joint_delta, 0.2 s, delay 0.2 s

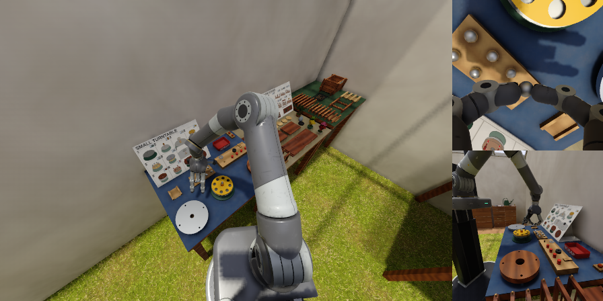R joints -2 49 33 103 -48 48 -127, 529 261 892, -5 1 -100, -98 18 5, 11, tips 0 -20 158, 30 102 173, 0 14 160, -30 104 172. Torso joints 837. Base. Camera 18 150 1703, 66 -6 -75, -9 -100 0

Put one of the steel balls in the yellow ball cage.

R548427478642486398556489t500506497i500493503m500491496r500491504
